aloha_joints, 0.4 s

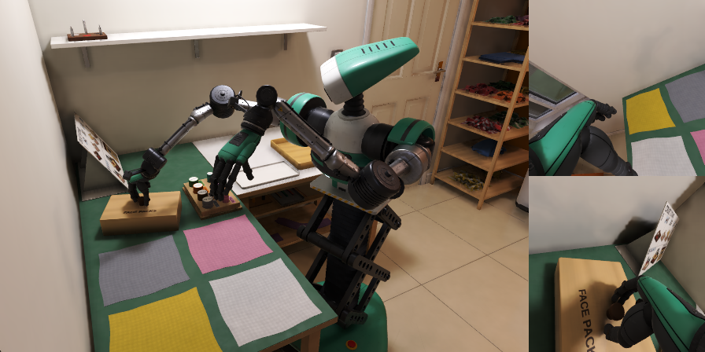R joints -58 127 35 71 78 -67 104, 559 -547 91, -1 0 -100, 13 -99 -1, 40, tips 15 19 124, 24 74 125, 6 75 125, -10 40 66, -22 38 60. L joints 97 10 -53 81 47 -107 52, 566 -4 375, 0 1 -100, -100 0 0, 96, tips 15 12 123, 21 -106 124, 4 -106 125, -13 -107 122, -28 -104 102. Torso joints 244. Base. Camera 1072 603 815, -63 -62 -47, -70 71 0
[1.695, 0.175, -0.931, 1.416, 0.825, -1.875, 0.905, 1.00, 0.015, 0.012, 0.123, 0.021, -0.106, 0.124, 0.004, -0.106, 0.125, -0.013, -0.107, 0.122, -0.028, -0.104, 0.102, -1.018, 2.225, 0.609, 1.234, 1.359, -1.176, 1.810, 0.42, 0.015, 0.019, 0.124, 0.024, 0.074, 0.125, 0.006, 0.075, 0.125, -0.010, 0.040, 0.066, -0.022, 0.038, 0.060, 0.244, 0.000, 0.000, 0.000]

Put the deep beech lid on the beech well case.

[1.695, 0.175, -0.931, 1.416, 0.825, -1.875, 0.906, 1.00, 0.015, 0.012, 0.123, 0.021, -0.106, 0.124, 0.004, -0.106, 0.125, -0.013, -0.107, 0.122, -0.028, -0.104, 0.102, -1.018, 2.225, 0.608, 1.234, 1.359, -1.176, 1.810, 0.29, 0.015, 0.026, 0.124, 0.024, 0.067, 0.125, 0.006, 0.068, 0.125, -0.010, 0.040, 0.066, -0.021, 0.038, 0.060, 0.244, 0.000, 0.000, 0.001]
